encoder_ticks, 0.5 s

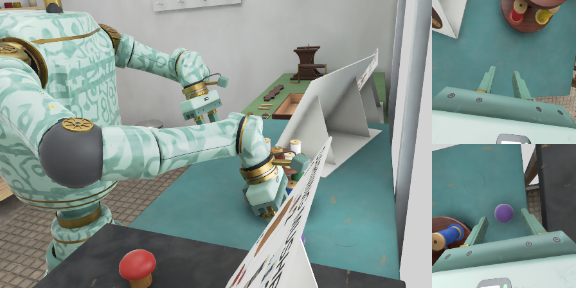R joints 78 44 -86 90 79 -82 -91, 595 -266 51, 37 -8 -93, -22 -97 -1, 72. L joints 68 25 -70 123 94 -121 -83, 423 38 132, 29 -17 -94, -50 -86 0, 37. Torso joints 307. Base. Camera 554 -850 472, -13 92 -37, 99 11 -9
2934,2544,1074,3068,2942,1112,1010,72,2824,2332,1247,3443,3117,667,1101,37,307,0,0,2048

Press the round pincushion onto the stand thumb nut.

2906,2518,1073,3009,2909,1160,974,72,2823,2332,1247,3442,3117,667,1101,37,307,0,0,2048
